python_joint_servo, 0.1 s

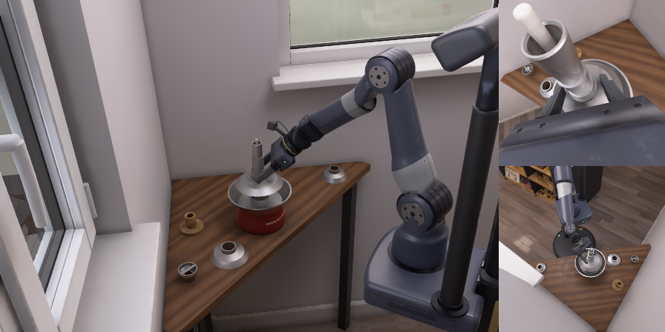R joints 15 26 103 71 32 -99, 568 -17 189, 65 34 -68, 46 -89 0, 68. Torso joints 542. Camera -154 1199 1102, 45 -72 -53, -87 -49 -6
arm.servo_j([0.254, 0.455, 1.804, 1.231, 0.553, -1.721])
arm.gripper.move(0.068)
torso.move(0.542)

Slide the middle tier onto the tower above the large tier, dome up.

arm.servo_j([0.278, 0.402, 1.834, 1.179, 0.569, -1.665])
